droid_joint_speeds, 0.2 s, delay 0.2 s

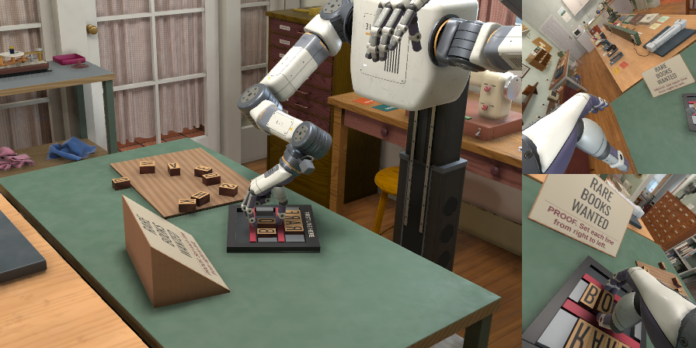R joints 51 6 -80 88 17 -106 107, 515 20 41, -1 0 -100, 81 -58 -1, 40, tips 15 19 124, 24 73 125, 7 74 125, -10 41 59, -22 40 53. L joints 115 70 -72 108 88 -98 37, 478 346 500, 0 0 -100, -100 0 0, 96, tips 15 12 123, 21 -106 124, 4 -106 125, -13 -107 122, -28 -104 102. Torso joints 799. Base. Camera 1408 1172 744, -56 -74 -37, -80 60 1

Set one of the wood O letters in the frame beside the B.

[0.01, -0.05, 0.00, -0.08, -0.01, 0.03, -0.01, 0.74, 0.000, -0.012, 0.003, 0.000, 0.000, 0.000, 0.000, 0.000, 0.000, 0.000, 0.000, 0.000, 0.000, 0.000, 0.000, 0.00, 0.00, 0.00, 0.00, 0.00, 0.00, 0.00, 0.00, 0.000, 0.000, 0.000, 0.000, 0.000, 0.000, 0.000, 0.000, 0.000, 0.000, 0.000, 0.000, 0.000, 0.000, 0.000, 0.000, 0.000, 0.000, 0.00]
